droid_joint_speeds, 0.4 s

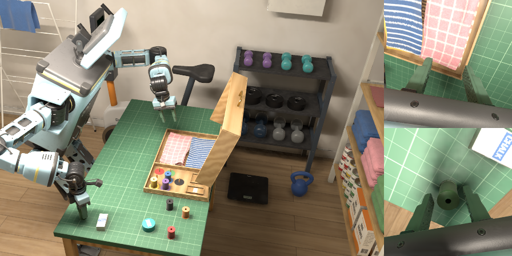R joints 102 110 -100 127 81 -70 -27, 259 -512 37, 1 1 -100, 71 -71 0, 48. L joints 117 26 -90 107 -102 89 -9, 501 72 155, 25 1 -97, -97 0 -25, 50. Torso joints 426. Base. Camera 850 -1573 1280, -11 81 -57, 98 17 4

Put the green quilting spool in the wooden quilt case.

[0.00, 0.00, 0.00, 0.00, -0.01, 0.01, 0.00, 0.59, 0.00, 0.00, 0.00, 0.00, 0.00, 0.00, 0.00, 0.54, 0.000, 0.000, 0.000, 0.000]
